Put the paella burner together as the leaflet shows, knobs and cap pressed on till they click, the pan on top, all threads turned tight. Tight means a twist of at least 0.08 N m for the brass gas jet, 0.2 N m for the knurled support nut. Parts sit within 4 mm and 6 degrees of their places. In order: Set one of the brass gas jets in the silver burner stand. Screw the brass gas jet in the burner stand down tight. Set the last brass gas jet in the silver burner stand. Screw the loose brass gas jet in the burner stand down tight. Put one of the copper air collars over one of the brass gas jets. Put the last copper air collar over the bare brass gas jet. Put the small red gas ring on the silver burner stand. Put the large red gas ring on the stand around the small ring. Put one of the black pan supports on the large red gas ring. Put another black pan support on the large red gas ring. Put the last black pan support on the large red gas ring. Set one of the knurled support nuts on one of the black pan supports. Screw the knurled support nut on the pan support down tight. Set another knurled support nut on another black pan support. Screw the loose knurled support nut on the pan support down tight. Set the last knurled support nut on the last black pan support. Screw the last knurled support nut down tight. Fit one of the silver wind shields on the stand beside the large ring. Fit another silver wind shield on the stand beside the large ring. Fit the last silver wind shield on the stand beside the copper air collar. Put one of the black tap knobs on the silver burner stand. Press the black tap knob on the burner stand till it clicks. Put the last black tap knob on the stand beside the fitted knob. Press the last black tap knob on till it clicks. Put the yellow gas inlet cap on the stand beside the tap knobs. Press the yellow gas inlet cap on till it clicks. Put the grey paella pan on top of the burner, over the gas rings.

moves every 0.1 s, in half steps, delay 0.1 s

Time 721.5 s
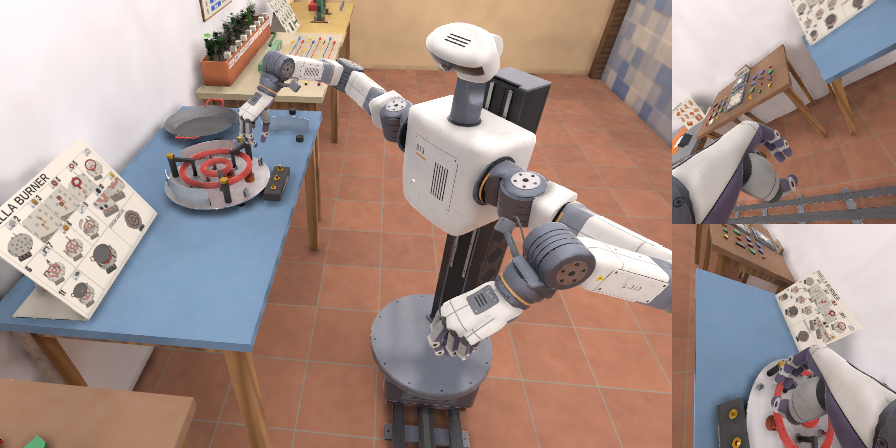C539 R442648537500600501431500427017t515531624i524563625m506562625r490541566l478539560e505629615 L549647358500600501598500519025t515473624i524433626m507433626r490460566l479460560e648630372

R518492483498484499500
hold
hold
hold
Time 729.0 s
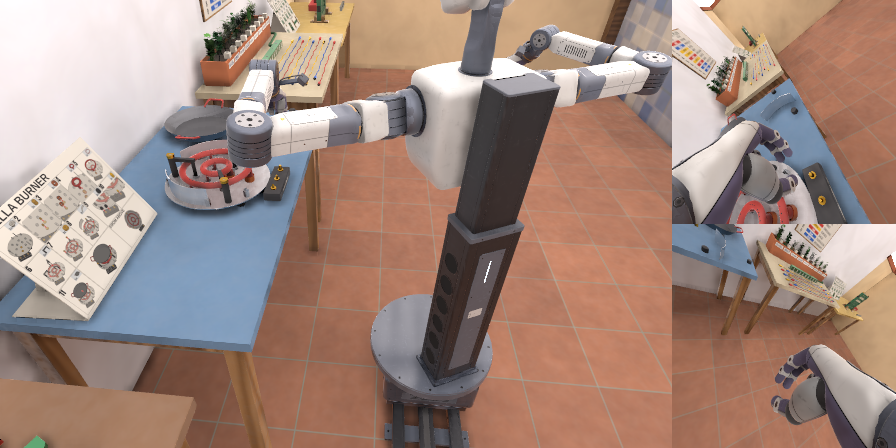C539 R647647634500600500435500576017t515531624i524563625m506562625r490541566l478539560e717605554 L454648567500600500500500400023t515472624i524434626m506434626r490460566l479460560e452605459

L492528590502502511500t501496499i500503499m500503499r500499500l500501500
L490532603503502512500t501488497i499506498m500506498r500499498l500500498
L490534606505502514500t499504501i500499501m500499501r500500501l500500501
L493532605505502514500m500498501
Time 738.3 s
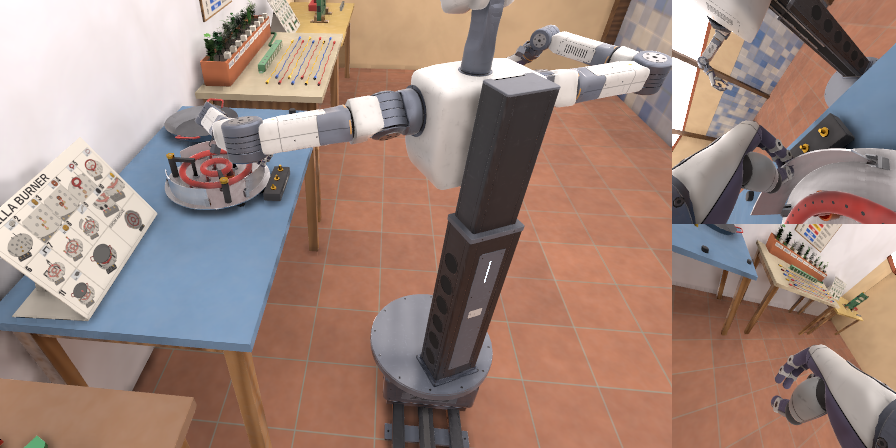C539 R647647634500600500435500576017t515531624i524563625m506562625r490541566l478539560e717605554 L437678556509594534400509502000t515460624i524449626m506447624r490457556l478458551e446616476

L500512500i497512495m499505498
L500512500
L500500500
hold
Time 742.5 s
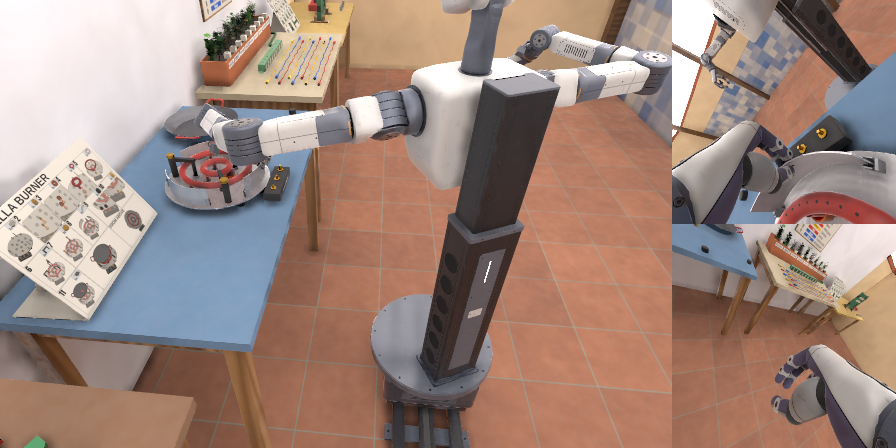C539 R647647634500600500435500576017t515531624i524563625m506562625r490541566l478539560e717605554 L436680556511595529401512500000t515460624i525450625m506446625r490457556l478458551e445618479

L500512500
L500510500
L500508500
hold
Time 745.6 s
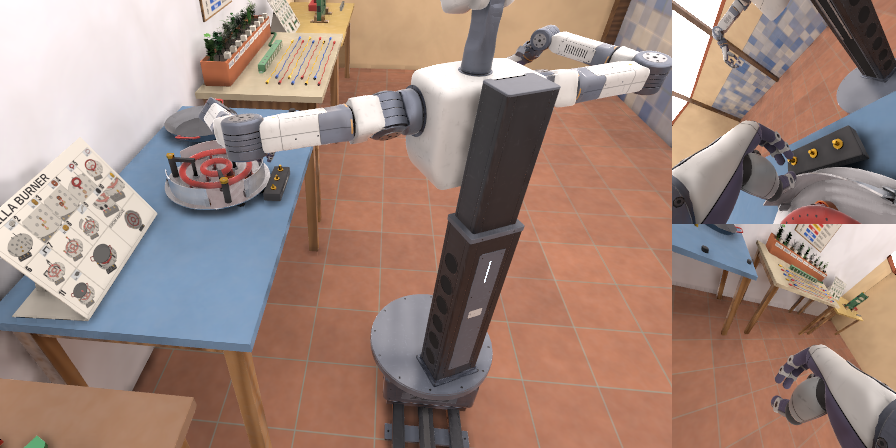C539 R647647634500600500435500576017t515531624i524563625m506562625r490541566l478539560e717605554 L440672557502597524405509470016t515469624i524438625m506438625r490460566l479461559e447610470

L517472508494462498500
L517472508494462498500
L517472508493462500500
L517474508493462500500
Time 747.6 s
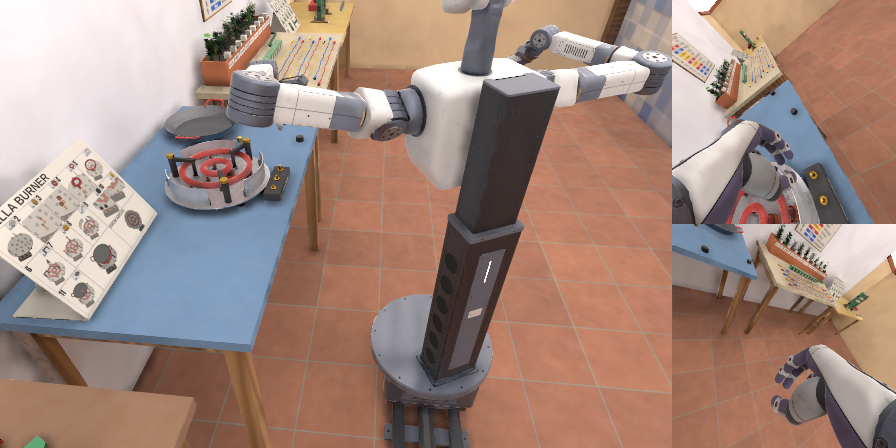C539 R647647634500600500435500576017t515531624i524563625m506562625r490541566l478539560e717605554 L454646563500600500501500400016t515469624i524438625m506438625r490460566l479461559e457583458

L500500500
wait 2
Rt500495501i500507502m499496497
Rt500481502i498522503m499485484
Rt500467501i496534501m499480466
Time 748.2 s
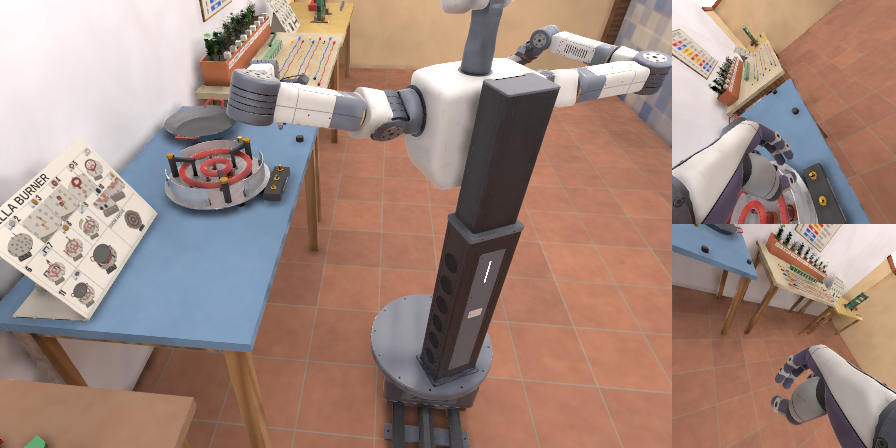C539 R647647634500600500435500576024t515525626i523571627m506556620r490541566l478539560e717605554 L454646563500600501501501400016t515469624i524438625m506438625r490460566l479461559e457583458

Rt500464498i492534497m500487457
Rt500474496m501497468
Rt500487497m501501485
Rm500500495
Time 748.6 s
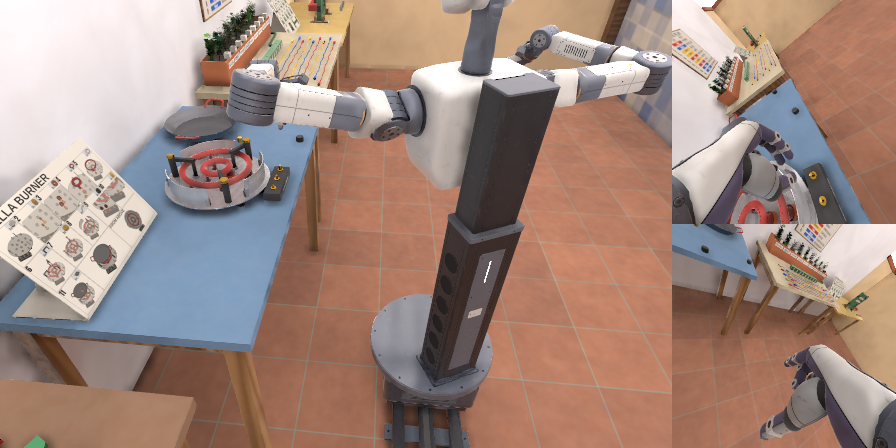C539 R647647634500600500435500576068t515490624i516603625m506543577r490541566l478539560e717605554 L454646563500600501501501400016t515469624i524438625m506438625r490460566l479461559e457583458

Rm500500498
hold
hold
B500500504
B500500510
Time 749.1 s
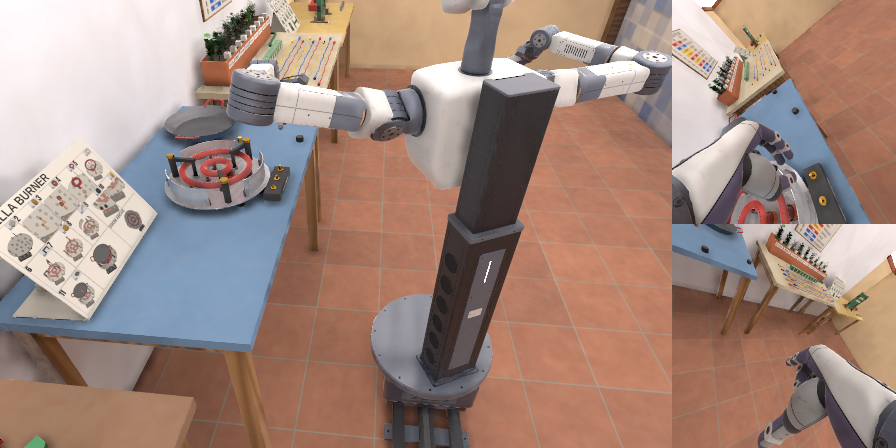C539 R646647634500600500435500576071t515488623i516603625m506544574r490541566l478539560e716605555 L454646562500600501502501400016t515469624i524438625m506438625r490460566l479461559e458583458

B500500518
B500500525
B500500532
B500500539
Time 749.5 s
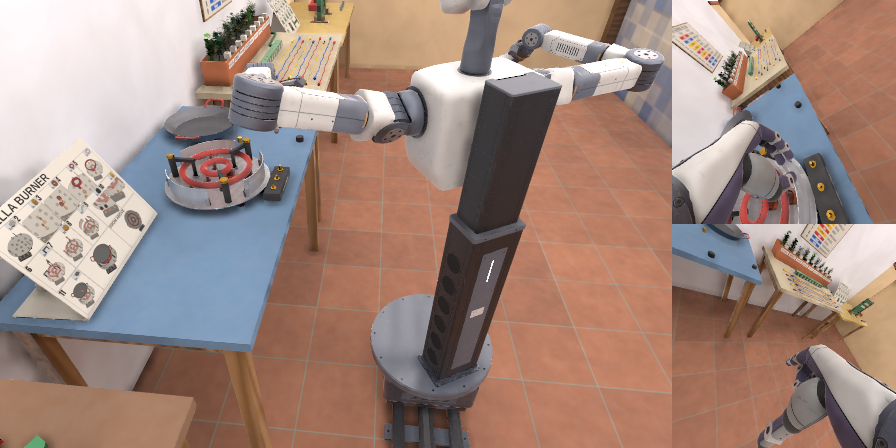C539 R637647638500600500430500571071t515488623i516603625m506544574r490541566l478539560e712605564 L450646553500600501508501400016t515469624i524438625m506438625r490460566l479461559e461583449

B500500545
B500500552
B501500557
B501500561
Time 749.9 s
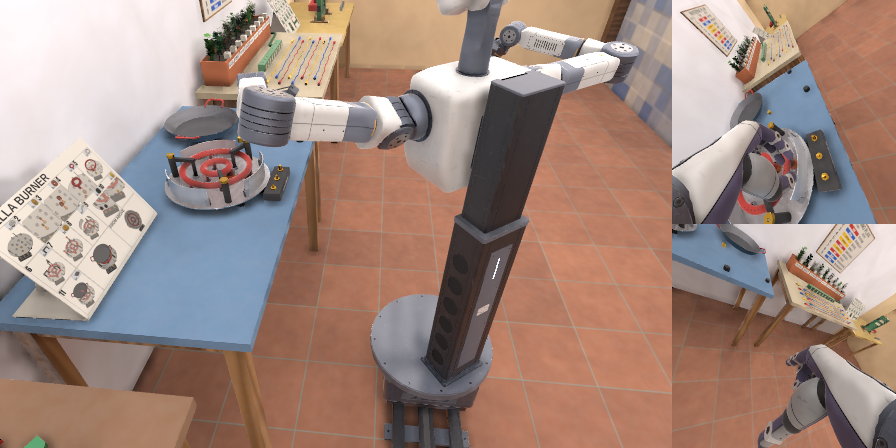C539 R613647644500600500419500559071t515488623i516603625m506544574r490541566l478539560e701605581 L443646530500600501525501403016t515469624i524438625m506438625r490460566l479461559e470583431

B500499567
B500500572
B500500576
B500500578
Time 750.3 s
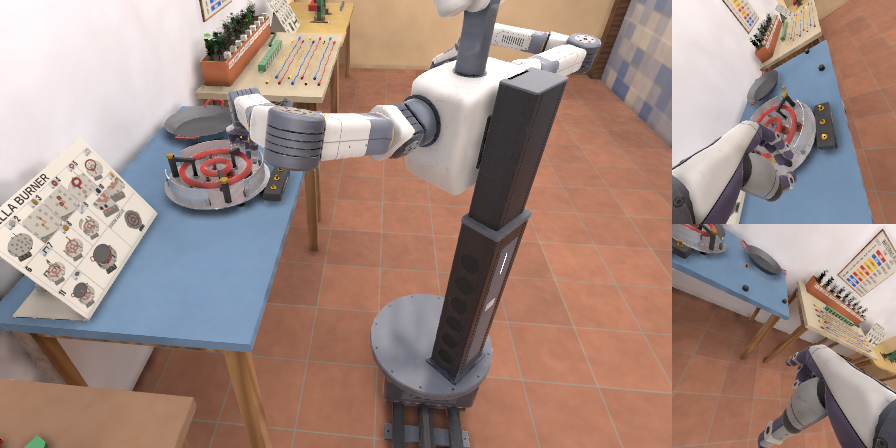C539 R586647647500600500410500543071t515488623i516603625m506544574r490541566l478539560e682605603 L440646503500600501542501409016t515469624i524438625m506438625r490460566l479461559e486583409

B500500582
B500500584
B500499585
B501499587
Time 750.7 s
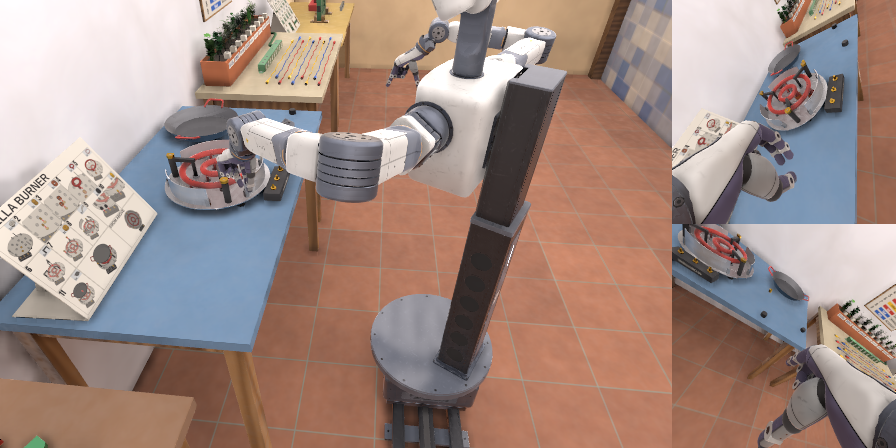C539 R546647641500600500401500516071t515488623i516603625m506544574r490541566l478539560e655605624 L445646463500600501566501425016t515469624i524438625m506438625r490460566l479461559e512583387

B501500588
B500500586
B499500587
B500499585
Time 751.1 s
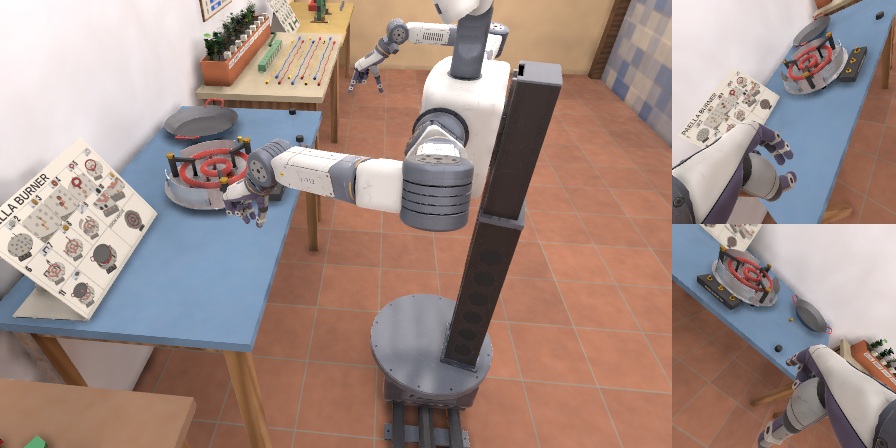C539 R511647626500600500400500491071t515488623i516603625m506544574r490541566l478539560e621605637 L459647428500600501583501444016t515469624i524438625m506438625r490460566l479461559e543583372

B501499583
B500499580
B500500577
B500500573
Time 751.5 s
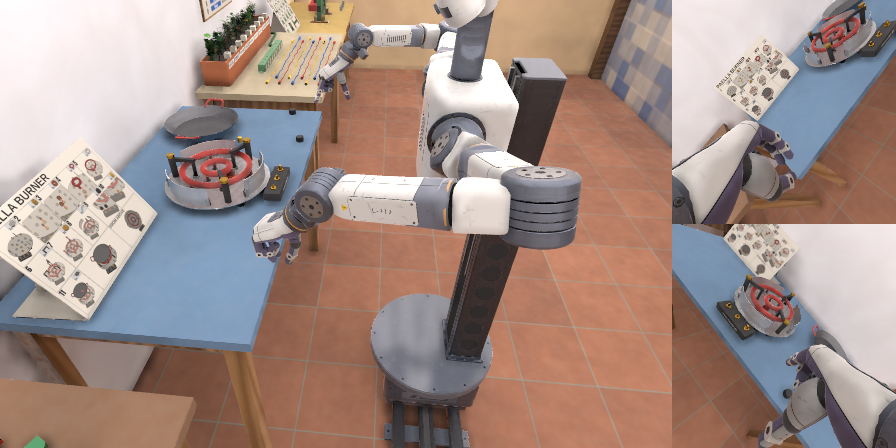C539 R487647608500600500404500470071t515488623i516603625m506544574r490541566l478539560e588605641 L477646404500600501592501462016t515469624i524438625m506438625r490460566l479461559e574583365

B500500568
B500500564
B500500559
B500500553
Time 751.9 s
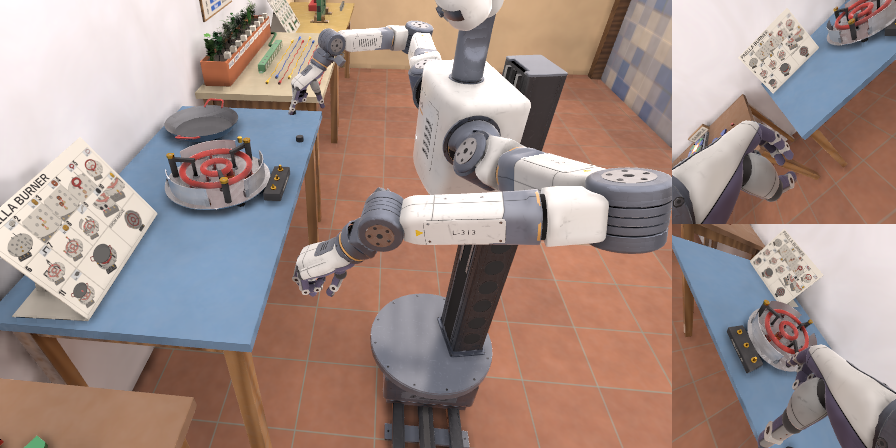C539 R468647587500600500412500453071t515488623i516603625m506544574r490541566l478539560e561605639 L497646385499600501598501480016t515469624i524438625m506438625r490460566l479461559e601583366

B500500547
B500500541
B500499534
B500499527
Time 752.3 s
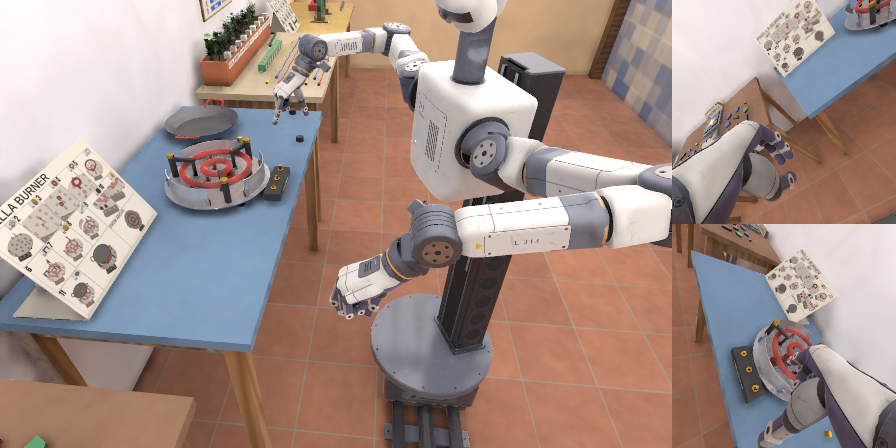C539 R458647571500600500419500441071t515488623i516603625m506544574r490541566l478539560e544605635 L514646374499600501600501494016t515469624i524438625m506438625r490460566l479461559e617583368

B500500520
B500501513
B500500507
hold
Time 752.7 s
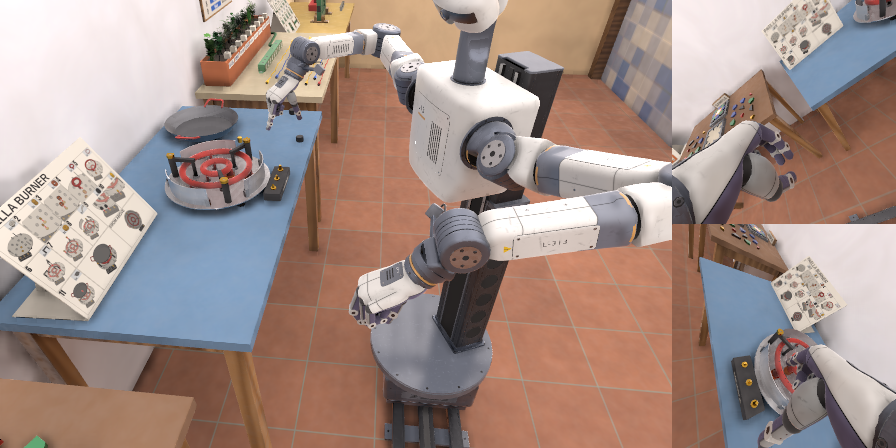C539 R456647566500600500421500439071t515488623i516603625m506544574r490541566l478539560e538605633 L518647371499600501600501497016t515469624i524438625m506438625r490460566l479461559e623583370

hold
hold
hold
hold
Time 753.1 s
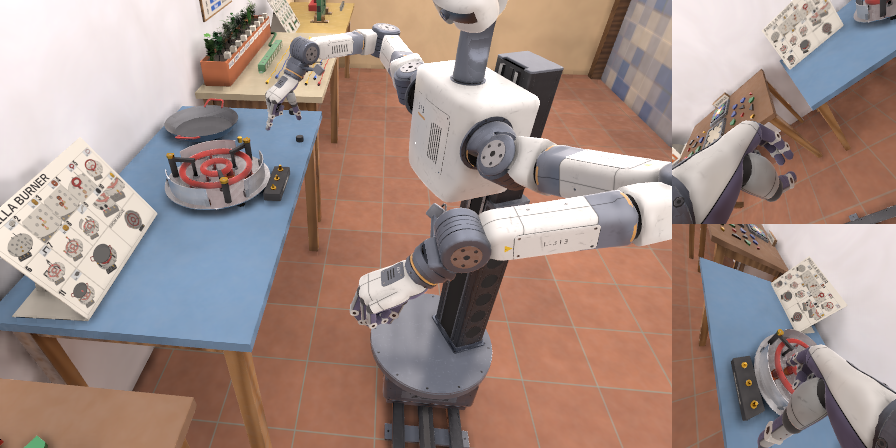C539 R456647567500600500421500439071t515488623i516603625m506544574r490541566l478539560e538605633 L518646372500600500600501497016t515469624i524438625m506438625r490460566l479461559e623583370

hold
L500498500
R500498500e498512499 Le502510501
R500498500e497522500 Le503518502
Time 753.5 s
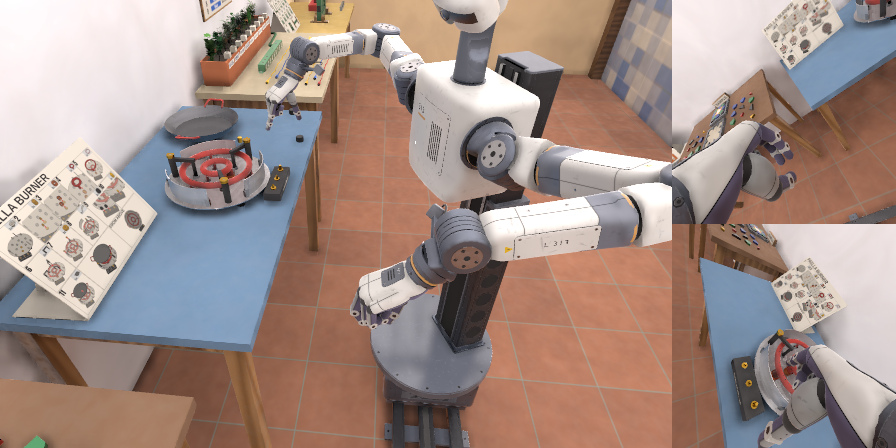C539 R456647566500600500421500439071t515488623i516603625m506544574r490541566l478539560e538605633 L518646371500600500600500497016t515469624i524438625m506438625r490460566l479461559e623583370

Re496532499 Le505526504
Re494534498 Le505528504
Re491540498 Le505532504
Re491542498 Le503534502
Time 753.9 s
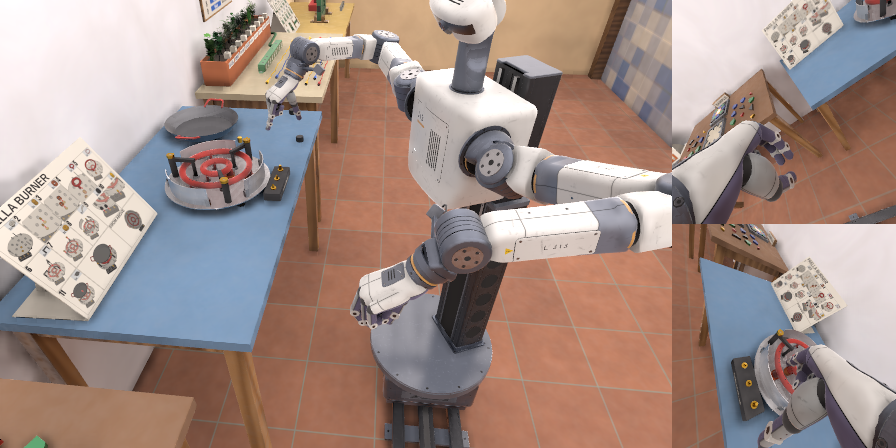C539 R456647566500600500421500439071t515488623i516603625m506544574r490541566l478539560e537612633 L518646371500600500600500497016t515469624i524438625m506438625r490460566l479461559e624589371

Re490542497 Le503536502
Re487542498 Le500538503
Re485546496 Le500540503
Re482550497 Le499542502
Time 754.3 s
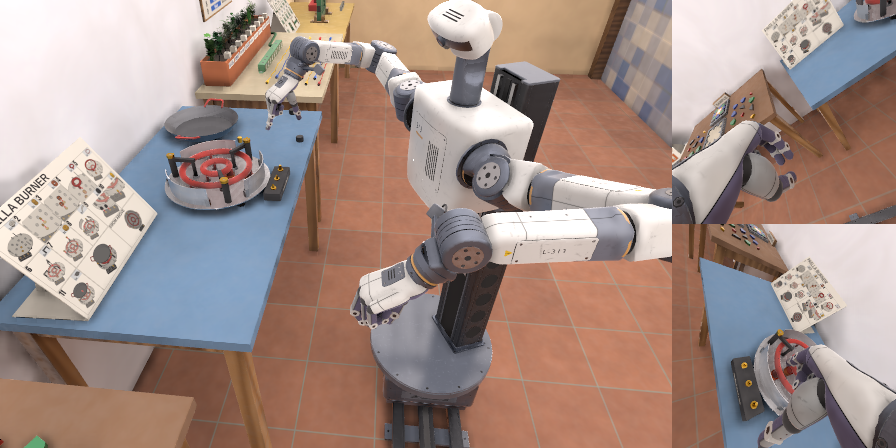C539 R456647566500600500421500439071t515488623i516603625m506544574r490541566l478539560e535621632 L518646371499600500600501497016t515469624i524438625m506438625r490460566l479461559e624596371

Re481550495 Le499542502
Re479548494 Le497538500
Re481542495 Le497534500
R500500500e484534495 Le497528500
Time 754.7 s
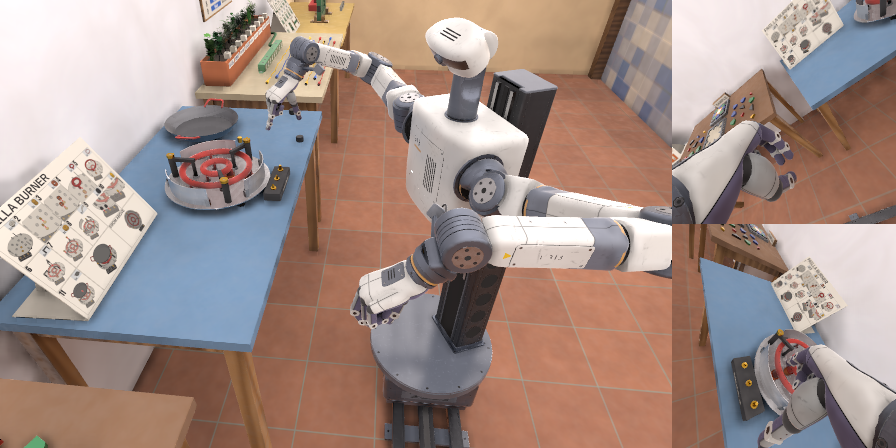C539 R456646566500600500421500439071t515488623i516603625m506544574r490541566l478539560e531631631 L518646371499600500600501497016t515469624i524438625m506438625r490460566l479461559e624604372

Re487526498 L500502500
hold
Re494510498 Le498508499
hold
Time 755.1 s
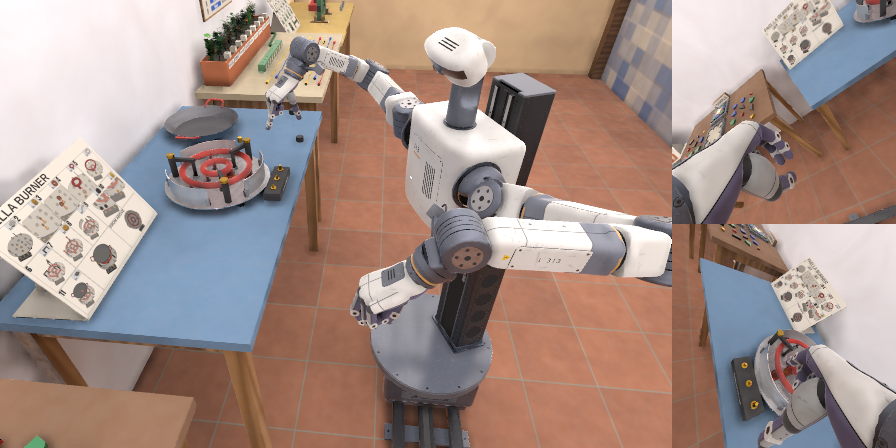C539 R456647566500600500421500439071t515488623i516603625m506544574r490541566l478539560e529634631 L518646371499600500600501497016t515469624i524438625m506438625r490460566l479461559e624607372

hold
hold
hold
R498510529500510500500t500509502i499491501
R495520559500522500500t500512502i499488501
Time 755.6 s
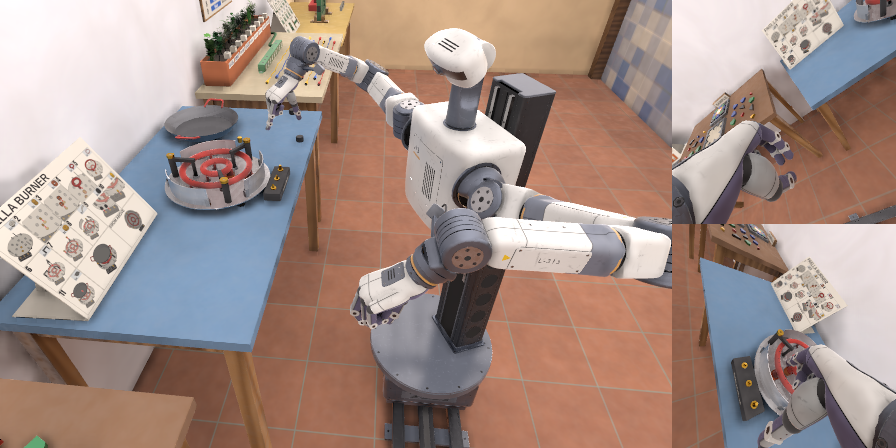C539 R455647568500600500420500440068t515489624i515601625m506544574r490541566l478539560e530635631 L518646371500600501600500497016t515469624i524438625m506438625r490460566l479461559e624608372

R493526588500532500500t500515501i500489500
R492528597500536500500t500511500
R492528600500538500500t500509499i500493499
R492530600500538500500t500510500i500489500
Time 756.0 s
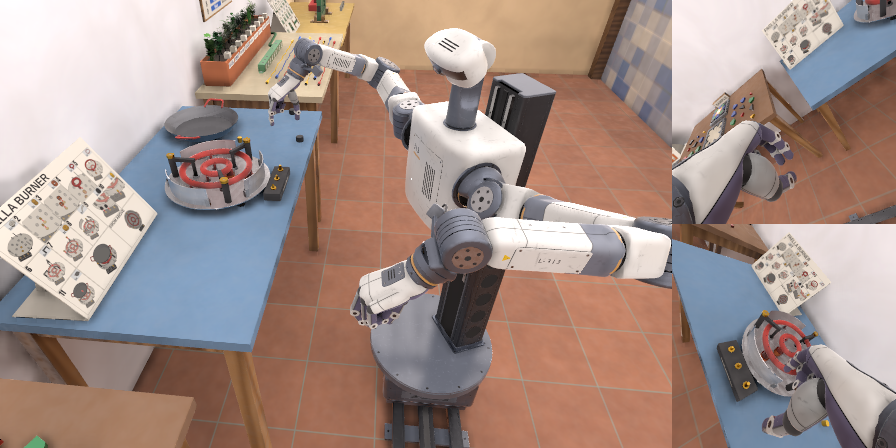C539 R454652584500600500409500458047t515505625i515589625m506544574r490541566l478539560e544633634 L518646371499600501600501497016t515469624i524438625m506438625r490460566l479461559e624608372

R491530601502538501500t500511500i500488500
R491530601502538501500t500503500i500497500l500500499
R492530602500538500500t500509499i500493499m500500498r500500498l501501498
R492528602500540500500t500502500i500498500m501500500r500500501l501500500
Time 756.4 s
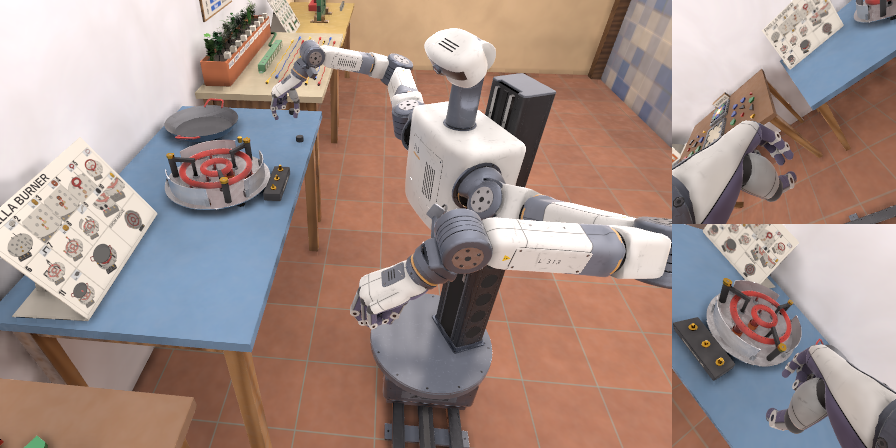C539 R453659607500600499401500487031t515515624i515578625m506544574r490541565l479539559e554630634 L518646371499600501600501497016t515469624i524438625m506438625r490460566l479461559e624608372

R492530600500540500500t500498500i500499500m500500501
R492530600503538500500t500499500m500500501l500500501
R491530601503538500500
R491530601502538501500e503500500
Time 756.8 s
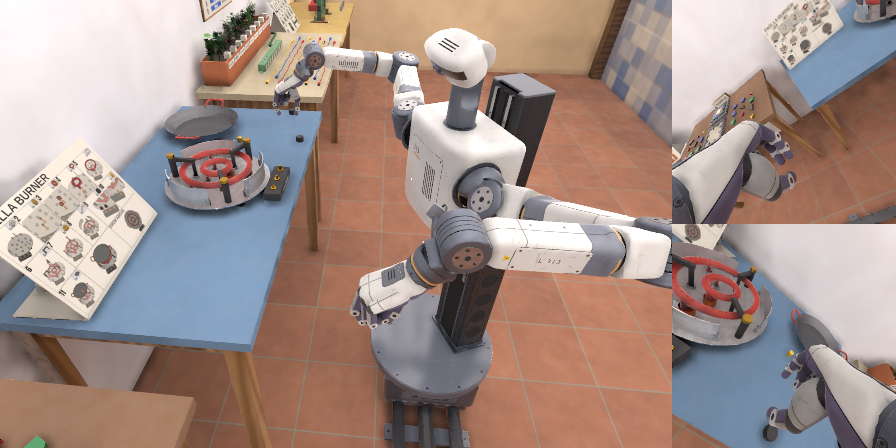C539 R452664626500600500401500511030t515515624i515577625m506544574r490541566l479539560e557628634 L518646371499600501600501497016t515469624i524438625m506438625r490460566l479461559e624608372

R491528601500538500500
R492530600500538500500
R492530600502538501500
R492530600502538501500
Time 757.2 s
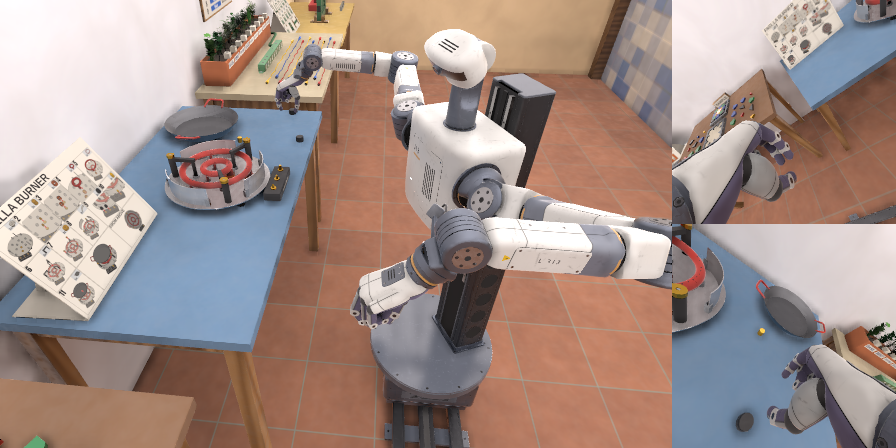C539 R451670646500600499407501538029t515516624i515577625m506544574r490541566l479539560e555628634 L518646371499600501600501497016t515469624i524438625m506438625r490460566l479461559e624608372

R492528600502538501500
R491530601501538498500
R491530601501538498500
R489530600500538500500
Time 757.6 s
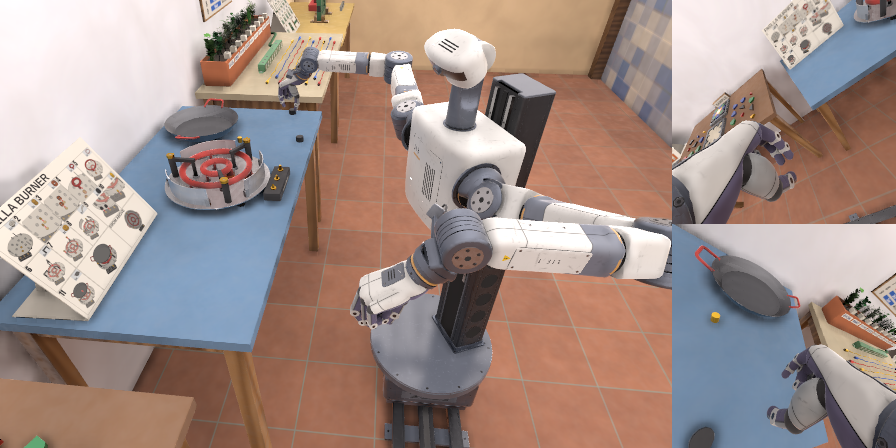C539 R449676667500600499421501561029t515516624i515577625m506544574r490541566l479539560e548629634 L518646371499600501600501497016t515469624i524438625m506438625r490460566l479461559e624608372

R490528598502538501500
R491528601502538501500
R489530600503538500500
R490530598503538500500
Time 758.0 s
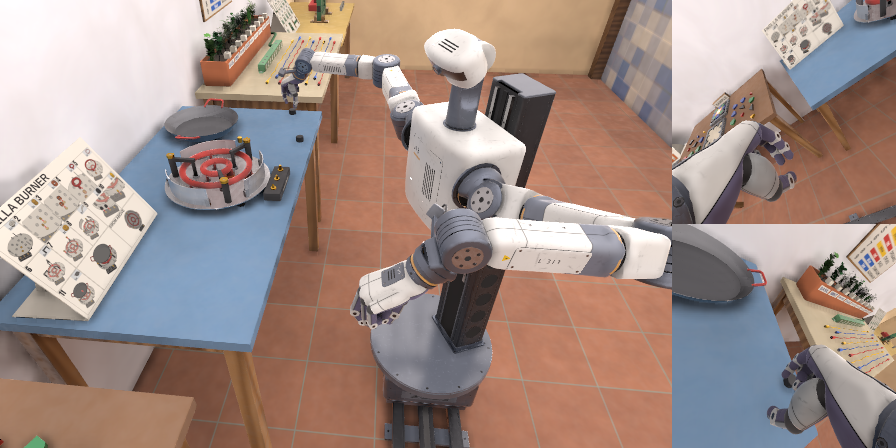C539 R448682688500600499440501580029t515516624i515577625m506544574r490541566l479539560e536633632 L518646371499600501600501497016t515469624i524438625m506438625r490460566l479461559e624608372

R490526583502532501500
R493518565502526501500
R495510536
R496504512501506498500
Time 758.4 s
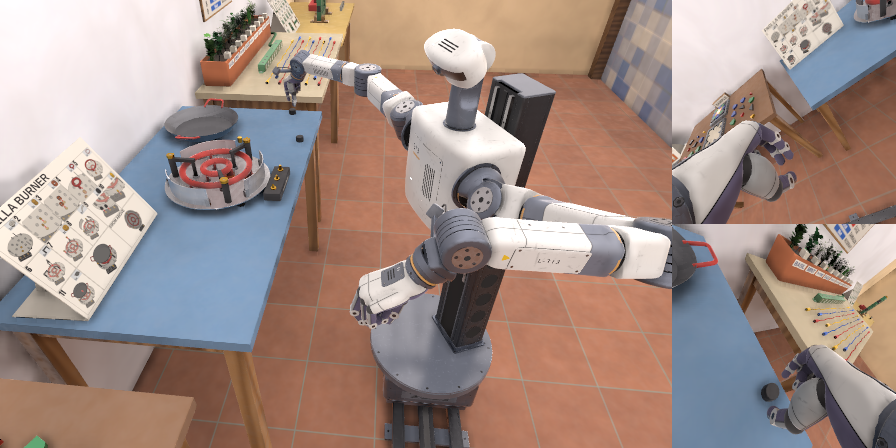C539 R447687704500600499458500591029t515516624i515577625m506544574r490541566l479539560e521639628 L518646371500600500600501497016t515469624i524438625m506438625r490460566l479461559e624608372

R499500502
R498500499500500500500
hold
hold
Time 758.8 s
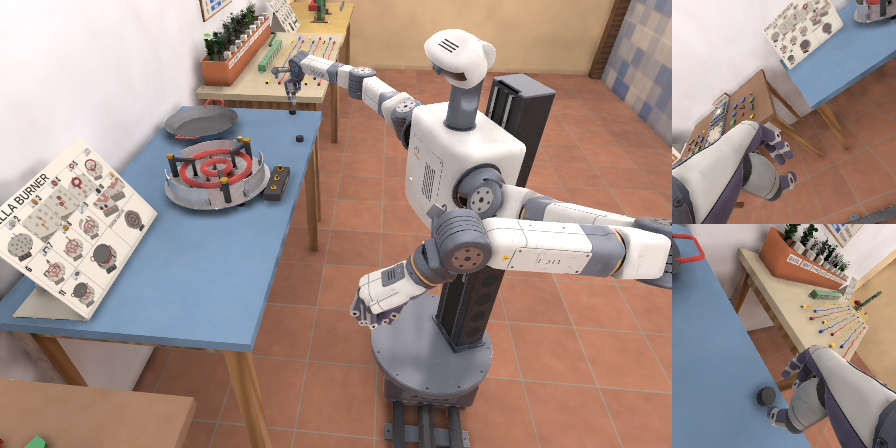C539 R447687704500600500459500591029t515516624i515577625m506544574r490541566l479539560e520639628 L518646371500600501600501497016t515469624i524438625m506438625r490460566l479461559e624608372

R500516497
R500532497
R501542498
R500542500
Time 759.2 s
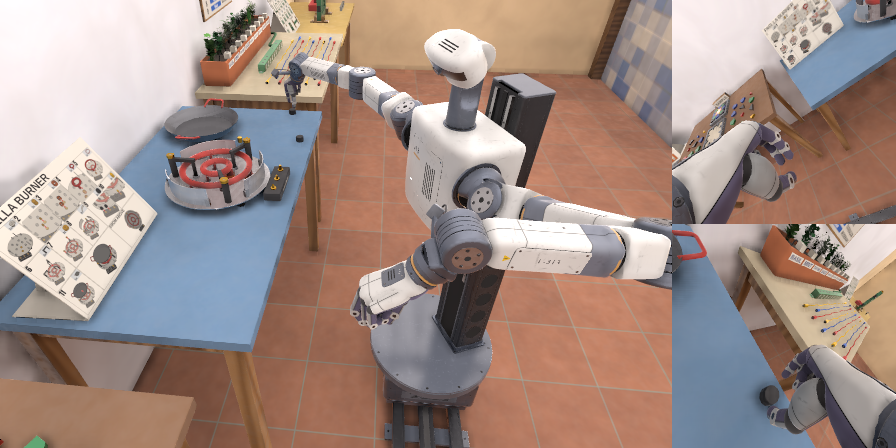C539 R447692704500600500459500591029t515516624i515577625m506544574r490541566l479539560e520640628 L518646371500600501600501497016t515469624i524438625m506438625r490460566l479461559e624608372

R500536500
R498526499
R500514500
hold
